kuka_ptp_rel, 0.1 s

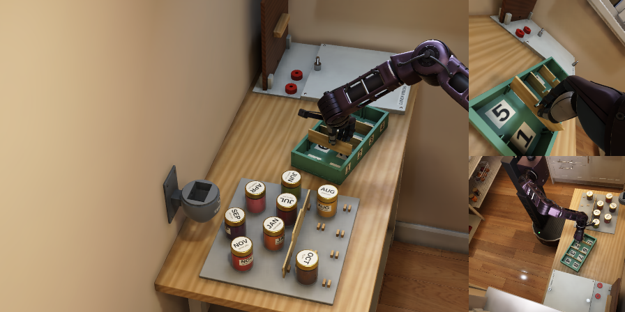R joints 105 36 -139 77 80 -73 130, 562 -343 80, 4 3 -100, 6 -100 -2, 2, tips 13 31 105, 18 45 106, 3 46 105, -11 40 103, -23 42 92. Torso joints 692. Base. Camera 37 1151 1417, 37 -66 -66, -89 -45 -4

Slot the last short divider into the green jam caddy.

PTP_REL {A1 -0.73, A2 -0.11, A3 0.06, A4 -0.26, A5 -0.31, A6 0.38, A7 0.34}
GRIP(0.0)
